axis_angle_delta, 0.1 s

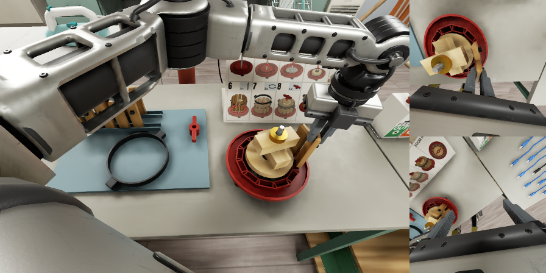R 561 -273 301, 0 0 -100, 0 -100 0, 110. L 466 -73 172, 0 0 -100, 21 -98 0, 11. Base. Head 26 52. Camera 108 33 523, 56 27 -78, 43 -90 0

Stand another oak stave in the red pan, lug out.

right position: 0.0 0.0 0.0
left position: -0.1 0.2 -0.1; gripper: 0.0
base: 0.0 0.0 0.0
